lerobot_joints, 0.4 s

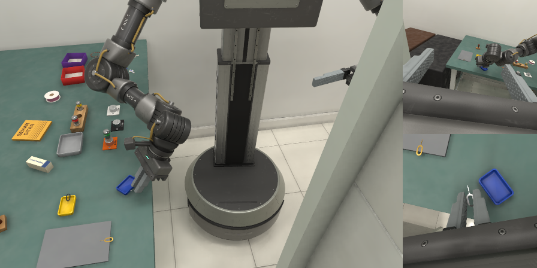R joints 29 36 -64 101 42 -106 -111, 504 -359 46, 26 -52 -81, -85 -52 6, 12. L joints 26 37 -17 120 -51 8 -123, 493 106 339, 29 -96 -7, -96 -28 -4, 110. Torso joints 824. Camera 995 -178 714, -72 0 -69, 1 100 -1
{"right_j1.pos": 29.0, "right_j2.pos": 35.7, "right_j3.pos": -63.6, "right_j4.pos": 101.1, "right_j5.pos": 41.8, "right_j6.pos": -105.5, "right_j7.pos": -110.8, "right_grip.pos": 11, "left_j1.pos": 25.8, "left_j2.pos": 36.9, "left_j3.pos": -17.2, "left_j4.pos": 119.8, "left_j5.pos": -51.0, "left_j6.pos": 7.6, "left_j7.pos": -123.0, "left_grip.pos": 100, "t1.pos": 824.5}

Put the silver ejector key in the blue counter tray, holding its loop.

{"right_j1.pos": 10.5, "right_j2.pos": 31.2, "right_j3.pos": -33.9, "right_j4.pos": 108.6, "right_j5.pos": 46.7, "right_j6.pos": -97.7, "right_j7.pos": -148.4, "right_grip.pos": 9, "left_j1.pos": 25.8, "left_j2.pos": 36.9, "left_j3.pos": -17.2, "left_j4.pos": 119.7, "left_j5.pos": -51.0, "left_j6.pos": 7.6, "left_j7.pos": -123.0, "left_grip.pos": 100, "t1.pos": 824.5}
